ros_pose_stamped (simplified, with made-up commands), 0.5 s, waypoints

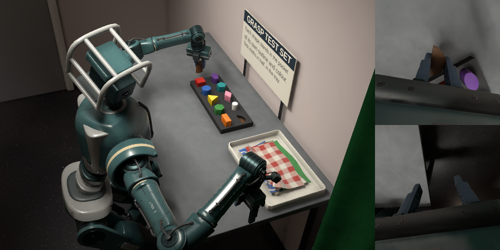R 337 -438 164, -1 2 -100, 17 -98 -2, 65. L 549 504 73, 17 21 -96, 75 -66 -1, 25. Base. Camera -113 -1168 1247, 25 71 -66, 94 -33 0
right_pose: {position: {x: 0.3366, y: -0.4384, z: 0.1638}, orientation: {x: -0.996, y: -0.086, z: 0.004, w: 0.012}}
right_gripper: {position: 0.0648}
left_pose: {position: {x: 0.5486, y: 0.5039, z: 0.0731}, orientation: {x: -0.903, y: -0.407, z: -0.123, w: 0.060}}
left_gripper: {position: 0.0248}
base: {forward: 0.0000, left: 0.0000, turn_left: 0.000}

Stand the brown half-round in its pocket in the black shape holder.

right_pose: {position: {x: 0.3362, y: -0.4379, z: 0.1643}, orientation: {x: -0.996, y: -0.086, z: 0.004, w: 0.012}}
left_pose: {position: {x: 0.5481, y: 0.5046, z: 0.0728}, orientation: {x: -0.903, y: -0.407, z: -0.123, w: 0.060}}
left_gripper: {position: 0.0004}
base: {forward: 0.0000, left: -0.0049, turn_left: 0.000}
